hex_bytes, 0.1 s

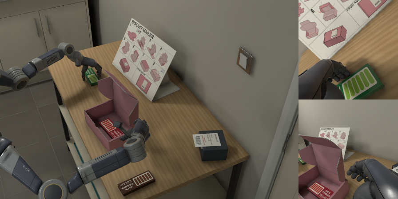R -84 1071 1052, -46 70 55, 63 -18 76, 72, tips 15 3 124, 21 91 125, 4 90 125, -13 91 122, -28 92 108. L -330 1257 1668, 0 100 0, -90 0 -44, 75, tips 15 -1 125, 21 -91 125, 4 -92 125, -12 -92 122, -27 -93 108. Base. Camera 2092, 0 65 76, 100 0 0

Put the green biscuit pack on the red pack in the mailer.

8008008008008008003EF80080080080080080080080080080080080080080080080380180680080080064A8017BA80080084E80080084D80080084E80080086780D800800800
